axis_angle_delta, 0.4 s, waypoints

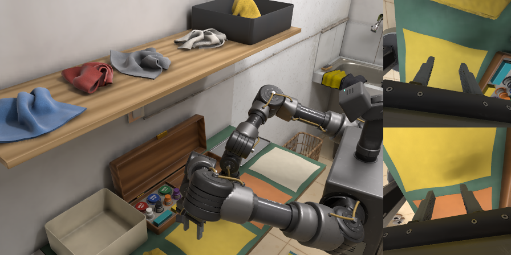R 460 68 92, 0 0 -100, 98 -21 0, 50. L 503 271 111, 0 0 -100, 98 -21 0, 50. Base. Camera 81 1042 1060, 42 -75 -52, -87 -49 0

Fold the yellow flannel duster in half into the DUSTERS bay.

right position: -0.3 0.0 -7.8; rotation: -0.43 0.90 0.04 0.1
left position: -0.1 0.0 -9.7; rotation: -0.28 0.96 -0.10 0.1
base: 0.0 0.0 0.0
